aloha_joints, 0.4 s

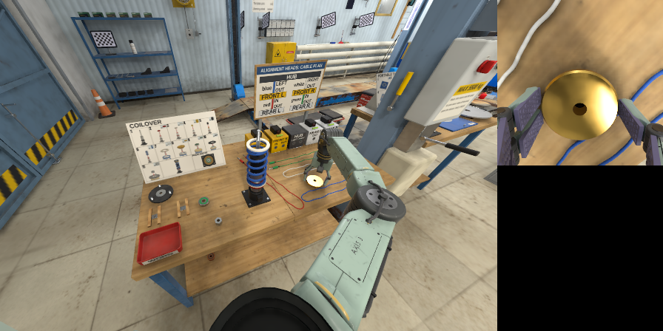R joints 36 87 -91 52 -91 88 -155, 892 -123 26, 0 0 -100, -16 -99 0, 83. Torso joints 606. Base. Head 17 41. Camera 237 25 624, 72 22 -66, 30 -96 0
[0.636, 1.527, -1.593, 0.909, -1.595, 1.528, -2.703, 0.69, 0.606, 0.000, 0.000, 0.000, 0.300, 0.714]

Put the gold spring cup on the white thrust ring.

[0.641, 1.554, -1.581, 0.923, -1.581, 1.554, -2.696, 0.58, 0.607, 0.000, 0.000, 0.000, 0.297, 0.714]
